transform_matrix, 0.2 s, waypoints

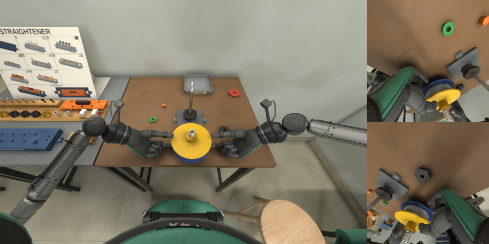R 351 -107 875, 0 100 -7, -1 -7 -100, 35, tips 15 12 124, 15 81 125, 6 44 74, -10 40 66, -21 39 60. L 352 48 874, 1 -100 -7, 1 -7 100, 35, tips 15 -12 125, 15 -81 126, 6 -44 74, -10 -40 66, -22 -39 60. Base. Head 0 45. Camera 142 0 1268, 60 0 -80, 0 -100 0
right matrix: 1.000 -0.009 -0.003 0.351 0.003 -0.069 0.998 -0.107 -0.009 -0.998 -0.069 0.875; gripper: 0.035; thumb: 0.015 0.012 0.124; index: 0.015 0.081 0.125; middle: 0.006 0.044 0.074; ring: -0.010 0.040 0.066; little: -0.021 0.039 0.060
left matrix: 1.000 0.009 0.013 0.352 0.013 -0.074 -0.997 0.048 -0.008 0.997 -0.074 0.874; gripper: 0.035; thumb: 0.015 -0.012 0.125; index: 0.015 -0.081 0.126; middle: 0.006 -0.044 0.074; ring: -0.010 -0.040 0.066; little: -0.022 -0.039 0.060
base: 0.000 0.000 0.000
head: 0.002 0.786

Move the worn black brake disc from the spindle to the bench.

right matrix: 1.000 0.001 -0.007 0.352 0.007 -0.069 0.998 -0.132 0.000 -0.998 -0.069 0.898; gripper: 0.036; thumb: 0.015 0.011 0.124; index: 0.015 0.082 0.125; ring: -0.010 0.041 0.065
left matrix: 1.000 0.009 0.012 0.353 0.013 -0.073 -0.997 0.072 -0.008 0.997 -0.074 0.890; thumb: 0.014 -0.013 0.124; index: 0.015 -0.082 0.126; little: -0.021 -0.039 0.060
head: 0.001 0.784
